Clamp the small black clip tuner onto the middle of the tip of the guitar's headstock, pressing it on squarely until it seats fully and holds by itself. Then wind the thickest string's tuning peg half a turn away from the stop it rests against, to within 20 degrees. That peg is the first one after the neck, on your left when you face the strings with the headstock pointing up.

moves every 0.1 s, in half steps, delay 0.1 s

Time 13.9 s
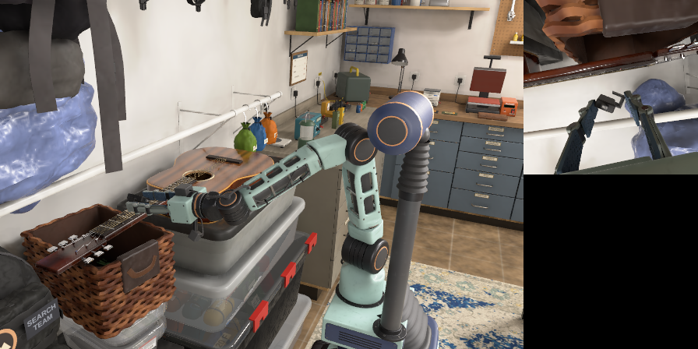C521 R424622521412516544457510410057e564577522

R444506405521498492500
R446506406524498491500
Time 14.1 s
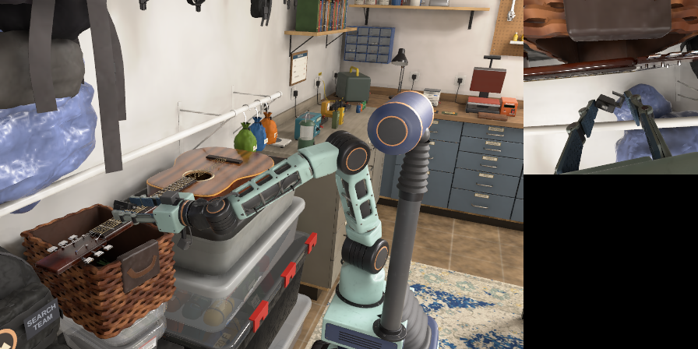C521 R418622511412516545458519411057e557581515

R447508404526496492500
R449508409524496491500
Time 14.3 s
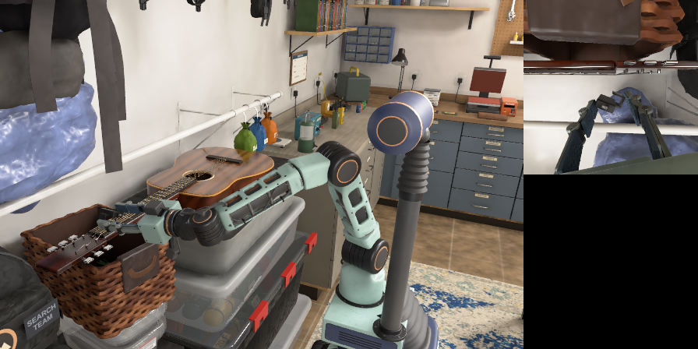C521 R412623500413515546459529413057e550586507

R452512406524496491500
R457518406524498491500
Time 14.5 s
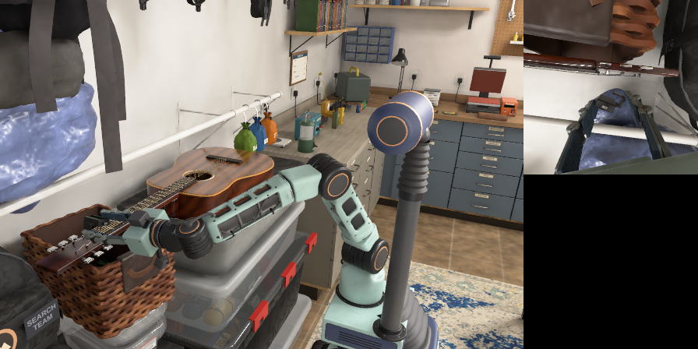C521 R406624490413515547461538416057e544592500

R464520409521498492500
R470520416519496491500
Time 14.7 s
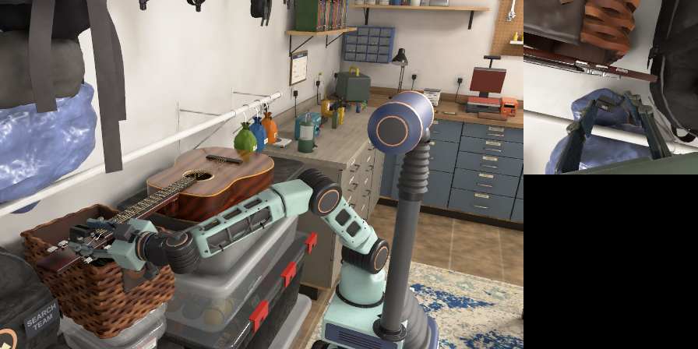C521 R402627479413514548464547419057e538599494

R478516433516496494500
R484516447512498497500
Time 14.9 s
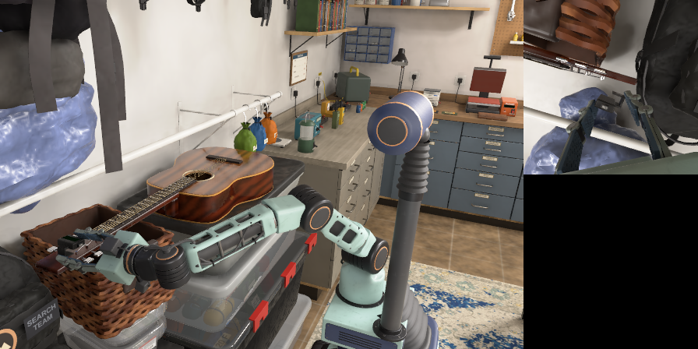C521 R399629470413514548466554423057e532608489

R491512465509498500500
R495506478504498500500
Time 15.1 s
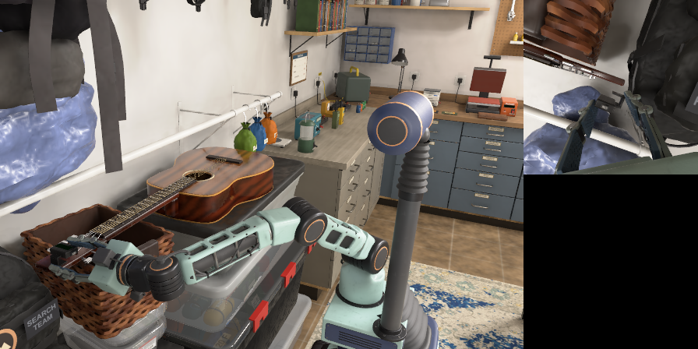C521 R397631465413513548467557425057e529614485

hold
R499502497501500498500
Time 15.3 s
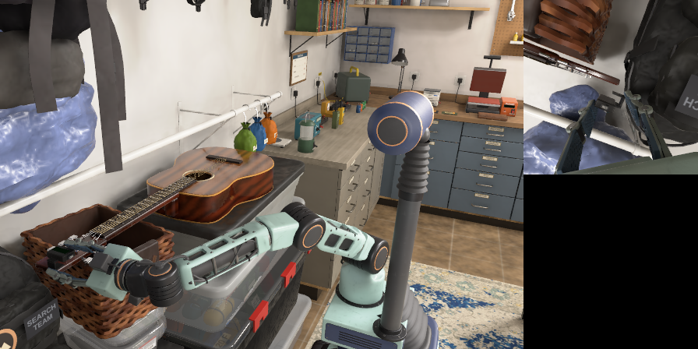C521 R397632463413513547468558425057e528617484

hold
hold
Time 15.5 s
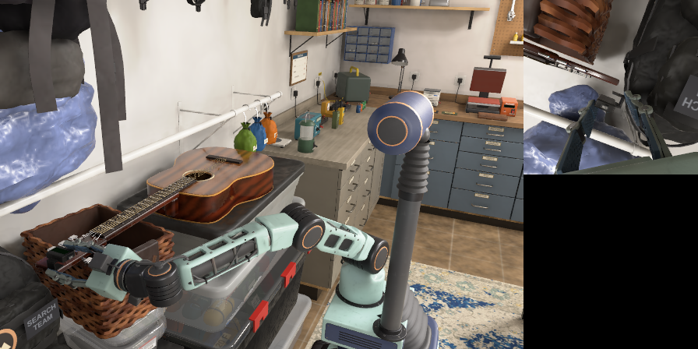C521 R397632463413513548468559426057e528618484

R498504499
R495510496
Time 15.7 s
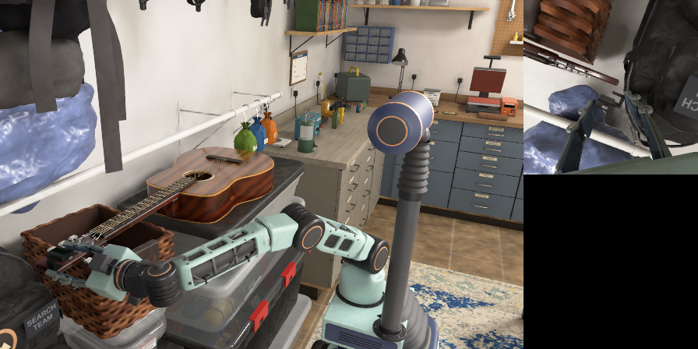C521 R397632463413513548468559426057e527618484

R493516492
R491518491502500501500
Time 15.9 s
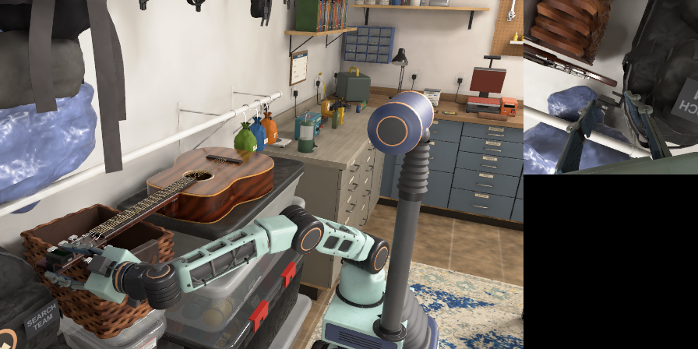C521 R396633463413513548468559425057e527619483

R488520497
R488518501
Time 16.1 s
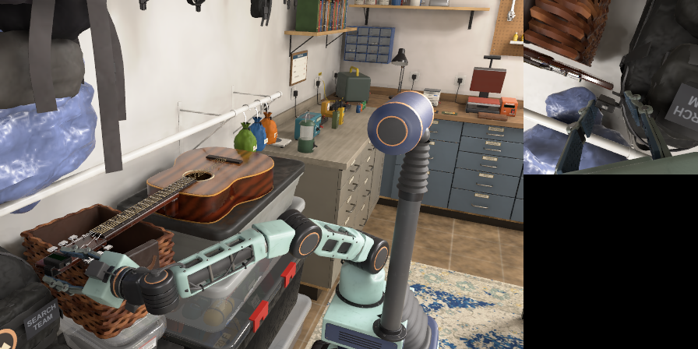C521 R395635462413513548468559426057e526621483

R491516505
R493512506
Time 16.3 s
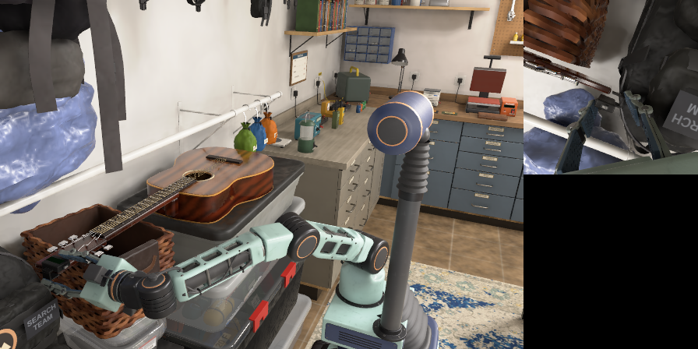C521 R394638462413513548468559426057e525623482

hold
R497502501501500498500
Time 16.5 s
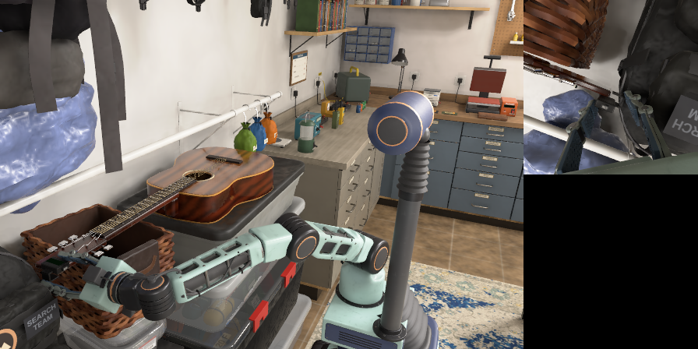C521 R393639463413513548468559426057e524624482

hold
hold
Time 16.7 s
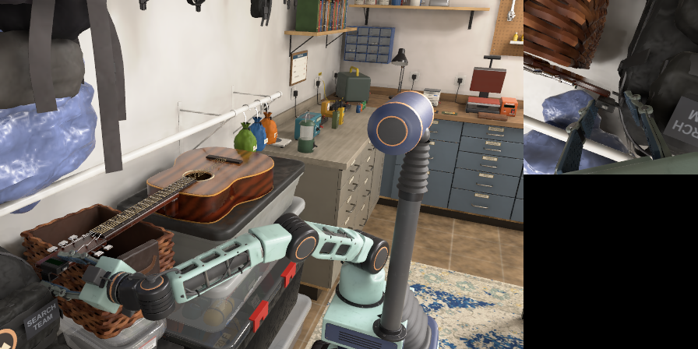C521 R393639463413513548468560426057e524624482

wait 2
R501502498
hold
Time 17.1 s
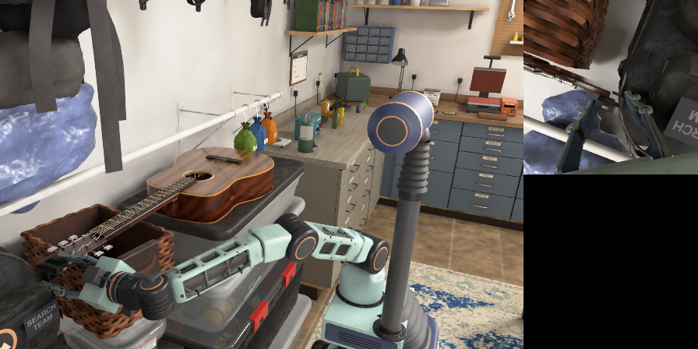C521 R393639463413513548468560426057e524624482

R500502500
hold
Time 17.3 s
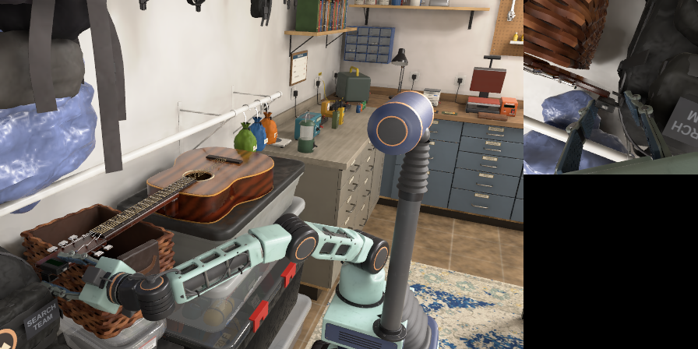C521 R393639462413513548468560426057e524624482

hold
R500500500
R500502500
hold
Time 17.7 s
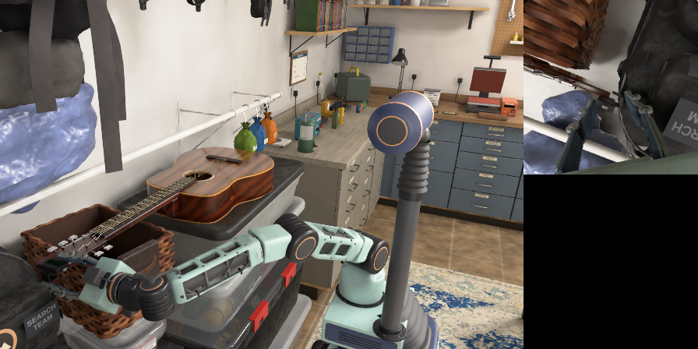C521 R393639463413513548468560426057e524624482

R500502500
hold
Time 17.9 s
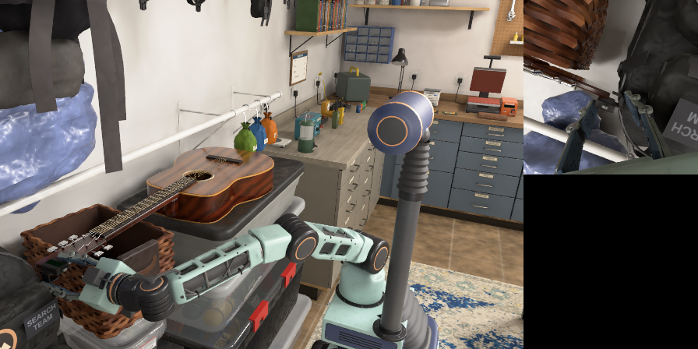C521 R393639463413513548468559426057e524624482

R500502500
hold
R500504500
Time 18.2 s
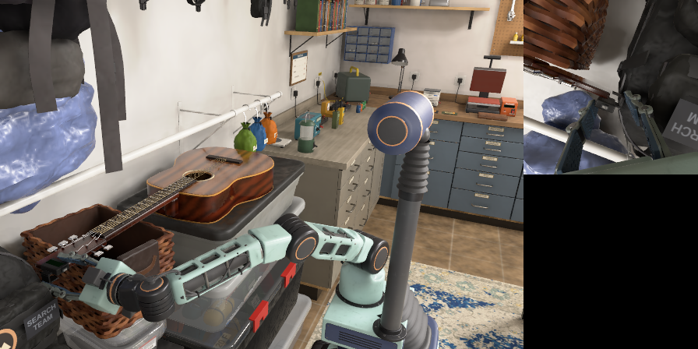C521 R393639463413513548468560426057e524624482

hold
R500500500
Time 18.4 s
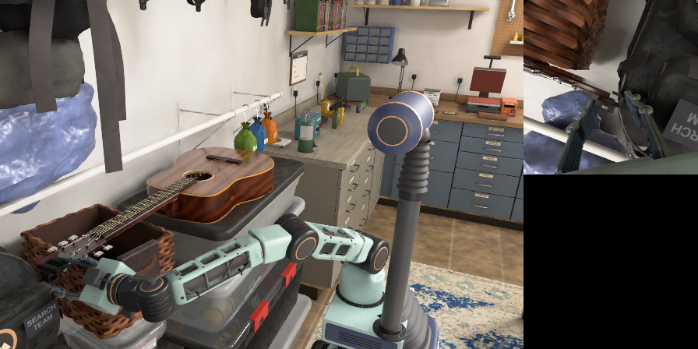C521 R393640463413513548468560426057e524624482

hold
hold
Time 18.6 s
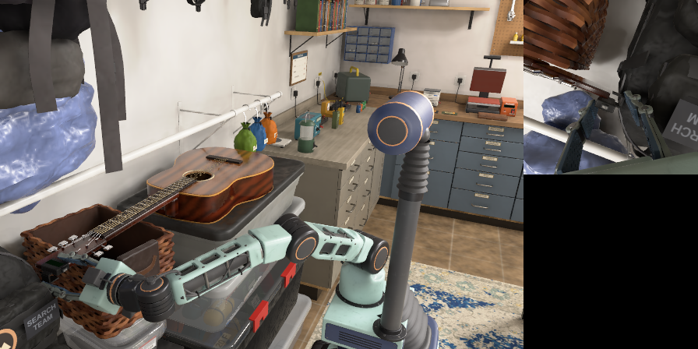C521 R393639463413513548468560426057e524624482

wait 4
R503500503
R505500509
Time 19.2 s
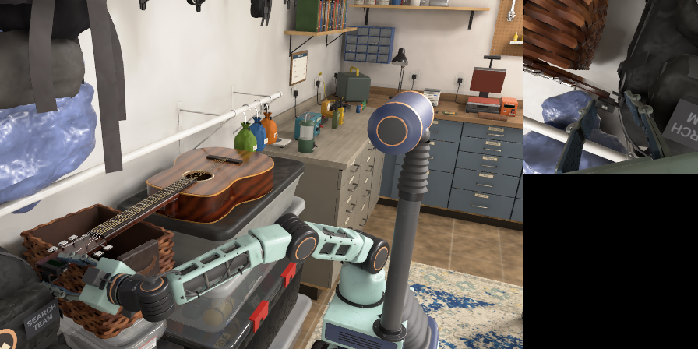C521 R393639463413513548468560426057e524624482

R504500511
R502500510
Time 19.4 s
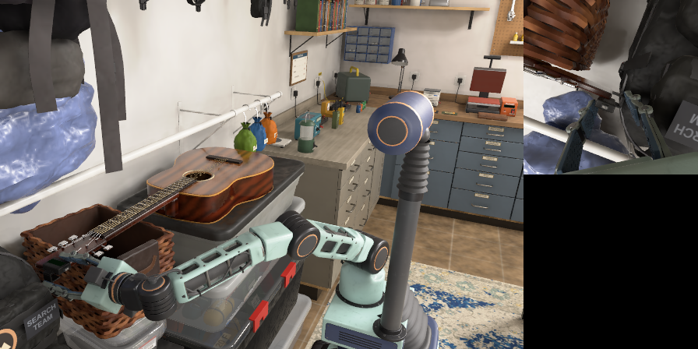C521 R394639464413513548468560426057e525622483

R500500511
R497500512
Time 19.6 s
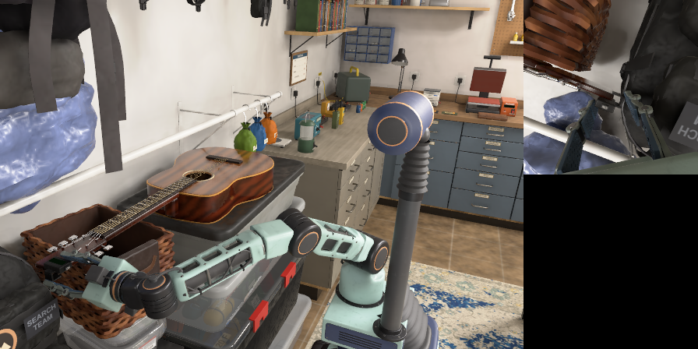C521 R394639465413513548468560426057e525621483

R495500511
R493500510
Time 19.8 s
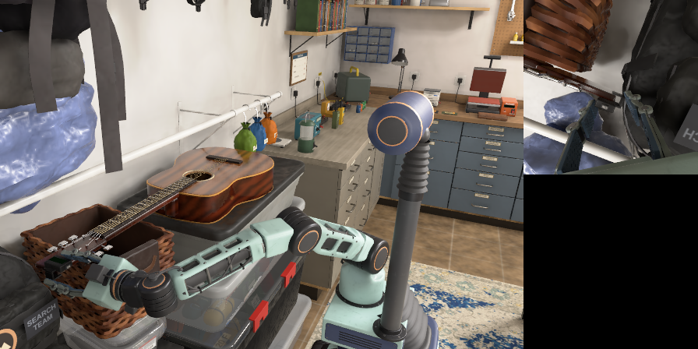C521 R394639466413513548468560426057e526620484

R493500510
R492500507
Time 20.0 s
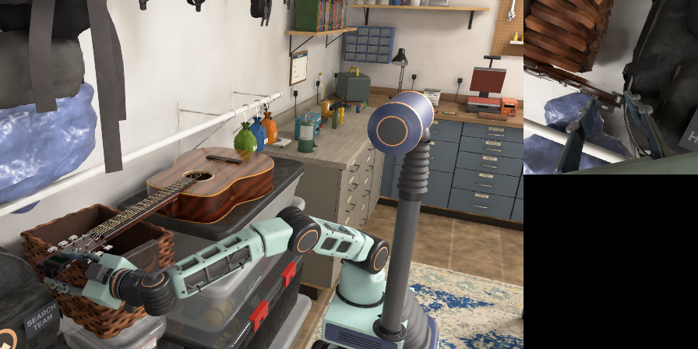C521 R393639467413513548468560426057e525620484

R492500507
R492500507
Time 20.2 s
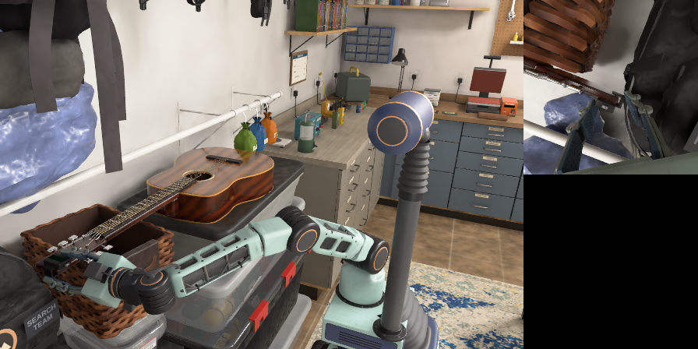C521 R392639468413513548468560426057e525620484

R492500507
R490500507
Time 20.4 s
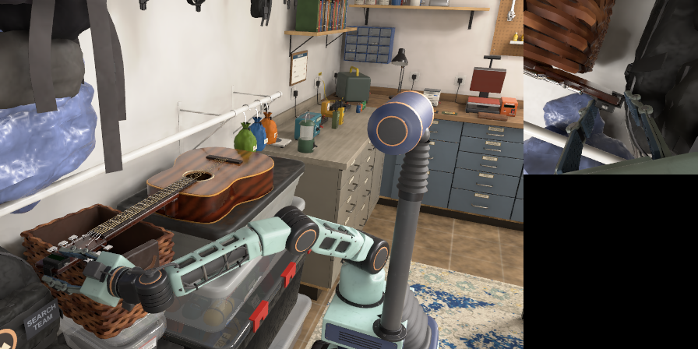C521 R391639469413513548468559426057e524620485

R490500507
R492500507
